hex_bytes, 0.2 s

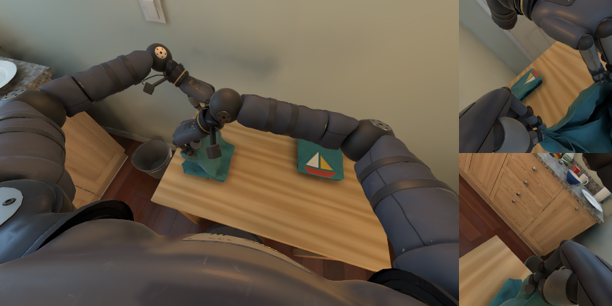R -117 464 261, -3 100 1, -100 -3 5, 0, tips 9 56 118, 20 38 120, 3 59 130, -13 47 122, -28 49 109. L -76 466 414, 19 98 -8, -90 21 37, 0, tips 15 -42 124, 22 -51 126, 3 -46 124, -13 -47 122, -28 -49 109. Camera 1431, 0 87 49, 100 0 0

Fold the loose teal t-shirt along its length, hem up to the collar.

8386C07737AE7FC81AFFF8008008008008008008008008008008008008008008007CD6B57CB7757FD7CAFFF800800800800800800800800800800800800800800800
